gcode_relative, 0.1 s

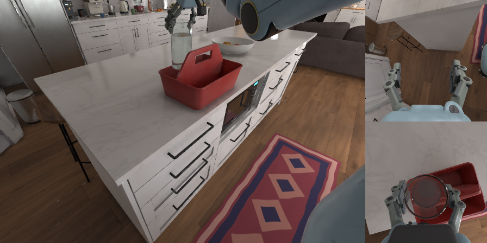R 647 -593 282, 47 -12 -87, -25 -97 0, 86. L 601 258 191, 43 -53 -73, -89 -16 -42, 104. Camera 130 -63 407, 53 -56 -64, -73 -69 0

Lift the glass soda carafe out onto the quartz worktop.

T1 G91 G1 X0.4 Y-0.8 Z4.5 A0.0 B0.0 C0.0 S65.5
